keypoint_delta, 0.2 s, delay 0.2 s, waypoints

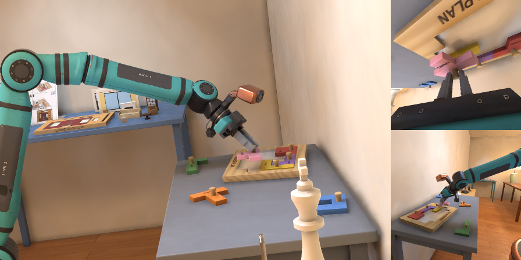R 114 460 1850, 60 73 -33, 48 0 88, 16. Camera 551, -3 20 98, 99 14 0

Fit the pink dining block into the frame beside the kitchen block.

R505520530489500492479500460
